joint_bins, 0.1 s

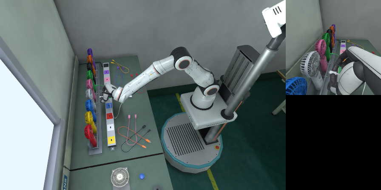R joints 2 36 92 125 -54 -6, 790 -192 140, 59 -13 -80, -19 -98 2, 0, tips 25 53 154, 26 80 157, 9 64 89, -14 61 79, -32 59 72. Torso joints 479. Base. Camera 675 661 1137, -15 -62 -77, -97 24 -1

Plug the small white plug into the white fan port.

128 136 123 127 130 127 0 128 128 128 128 128 128 128 128 128 128 128 128 128 128 128 128 128 128 128
